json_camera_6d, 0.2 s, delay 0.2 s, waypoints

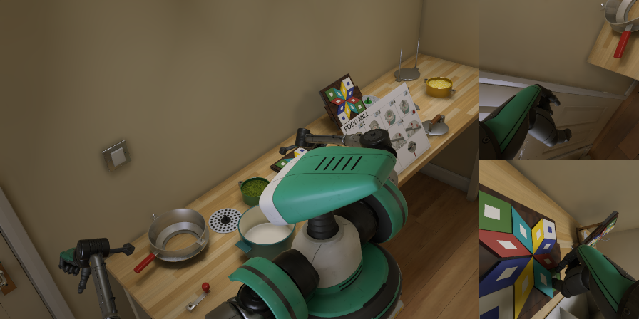R 338 -7 1946, 55 68 49, 5 -61 79, 4, tips 15 33 124, 16 60 126, 6 43 74, -10 40 66, -21 39 59. L -452 338 1304, -29 87 40, 47 49 -73, 36, tips 15 -12 124, 15 -81 126, 6 -44 74, -10 -40 66, -21 -39 60. Base. Camera 1245, -12 -79 -60
{"right": {"position": [0.338, -0.007, 1.946], "rotation": [-0.832, 0.412, 0.371, 0.049, -0.611, 0.790], "gripper": 0.004, "thumb": [0.015, 0.033, 0.124], "index": [0.016, 0.060, 0.126], "middle": [0.006, 0.043, 0.074], "ring": [-0.010, 0.040, 0.066], "little": [-0.021, 0.039, 0.059]}, "left": {"position": [-0.452, 0.338, 1.304], "rotation": [0.833, 0.029, 0.552, 0.469, 0.492, -0.734], "gripper": 0.036, "thumb": [0.015, -0.012, 0.124], "index": [0.015, -0.081, 0.126], "middle": [0.006, -0.044, 0.074], "ring": [-0.010, -0.040, 0.066], "little": [-0.021, -0.039, 0.060]}, "base": [0.000, 0.000, 0.000]}

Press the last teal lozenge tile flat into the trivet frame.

{"right": {"position": [0.332, -0.006, 1.946], "rotation": [-0.835, 0.405, 0.373, 0.052, -0.616, 0.786], "gripper": 0.004, "thumb": [0.015, 0.033, 0.125], "index": [0.016, 0.061, 0.126], "middle": [0.006, 0.043, 0.074], "ring": [-0.010, 0.040, 0.066], "little": [-0.021, 0.039, 0.060]}, "left": {"position": [-0.452, 0.338, 1.304], "rotation": [0.833, 0.029, 0.552, 0.469, 0.492, -0.734], "gripper": 0.036, "thumb": [0.015, -0.011, 0.124], "index": [0.015, -0.081, 0.126], "middle": [0.006, -0.044, 0.074], "ring": [-0.010, -0.040, 0.066], "little": [-0.021, -0.039, 0.059]}, "base": [0.000, 0.000, 0.000]}
